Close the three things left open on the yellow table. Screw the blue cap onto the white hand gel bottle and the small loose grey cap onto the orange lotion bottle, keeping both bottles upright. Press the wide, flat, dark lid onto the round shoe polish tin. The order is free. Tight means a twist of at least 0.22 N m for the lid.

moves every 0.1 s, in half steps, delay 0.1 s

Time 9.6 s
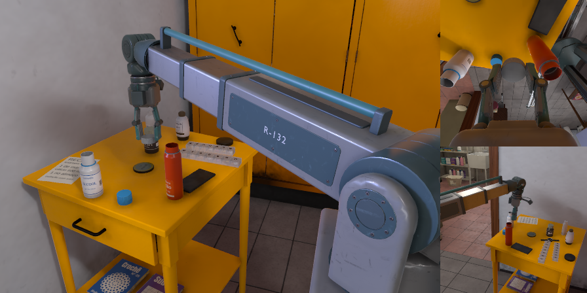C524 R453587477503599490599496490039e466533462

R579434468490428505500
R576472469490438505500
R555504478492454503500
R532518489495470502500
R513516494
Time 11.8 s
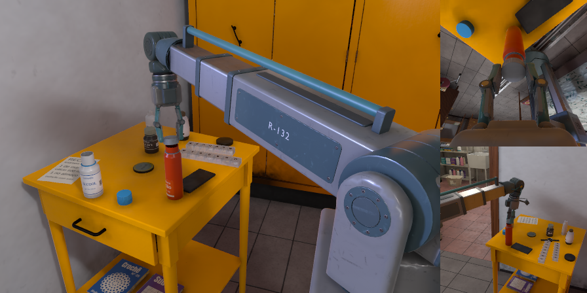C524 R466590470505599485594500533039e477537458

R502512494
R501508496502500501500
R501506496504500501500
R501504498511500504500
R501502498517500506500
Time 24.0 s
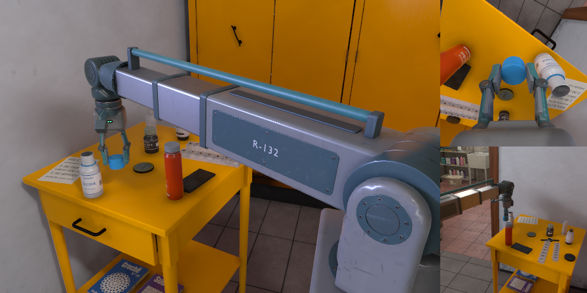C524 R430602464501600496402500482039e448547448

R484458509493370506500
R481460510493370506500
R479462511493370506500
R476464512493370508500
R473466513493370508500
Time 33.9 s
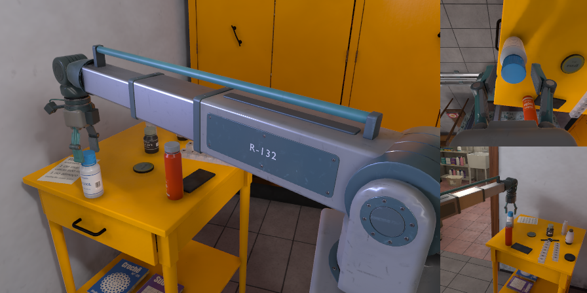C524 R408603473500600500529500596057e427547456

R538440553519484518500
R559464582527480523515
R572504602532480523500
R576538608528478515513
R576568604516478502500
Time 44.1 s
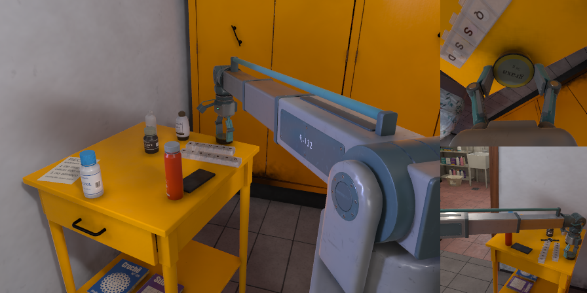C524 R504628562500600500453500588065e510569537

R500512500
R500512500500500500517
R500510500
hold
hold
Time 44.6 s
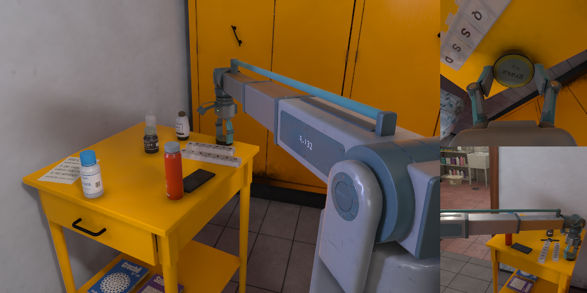C524 R504630562500600500453500588065e510571537

hold
hold
hold
hold
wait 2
R500490500504500501500
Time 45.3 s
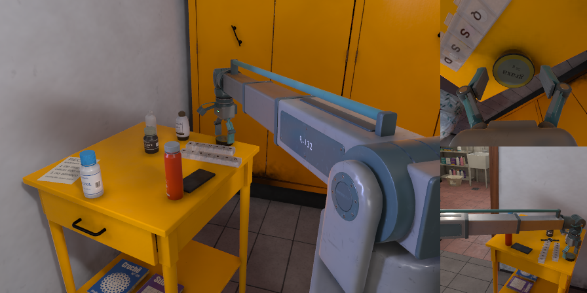C524 R504630562500600500453500588082e510571537

R501476498508500501500
R501448492518500505500
R505424482526500506500
R508400467535500509500
R511390453540500509500
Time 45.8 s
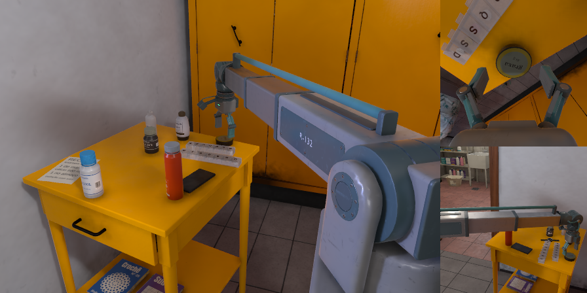C524 R504621560497599510453490588082e511565532

R512394445540500509500
R513408443536500507500
R511434455528500506500
R508458469519500505500
R504478484
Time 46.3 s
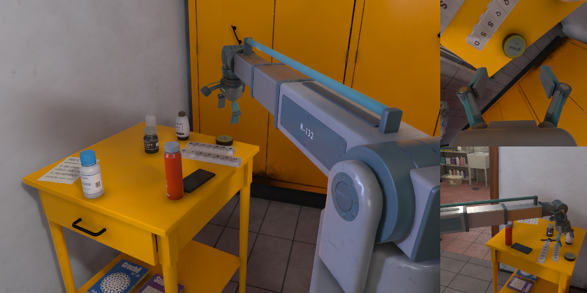C524 R507601549492593536454464581082e517549504

hold
hold
hold
hold
hold
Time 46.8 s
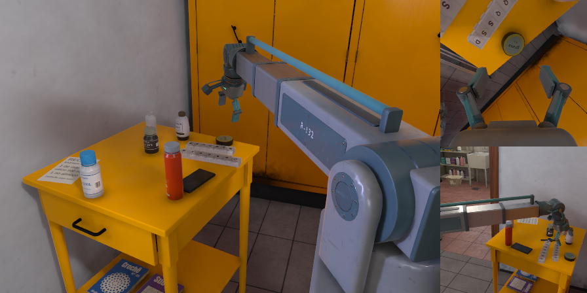C524 R507600548491592538455462581082e518548502

hold
hold
hold
hold
hold
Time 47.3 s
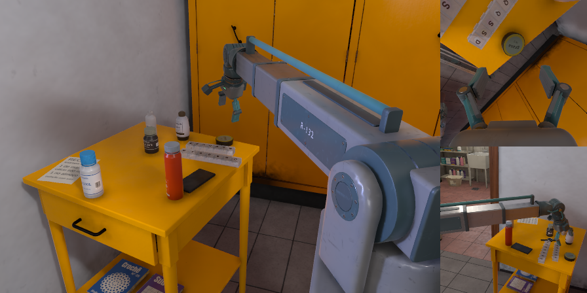C524 R507600548491592538455462581082e518548502

done
